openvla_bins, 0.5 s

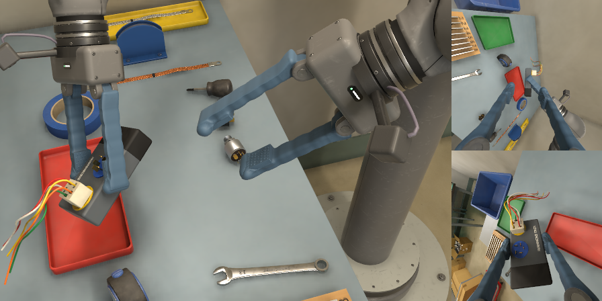R -165 30 647, 5 97 23, -69 -13 72, 69. L 8 -9 527, -78 41 47, -62 -63 -47, 56. Camera 685, -2 -67 -74

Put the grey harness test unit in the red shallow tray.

101 123 169 112 62 120 102 130 128 128 128 128 128 115
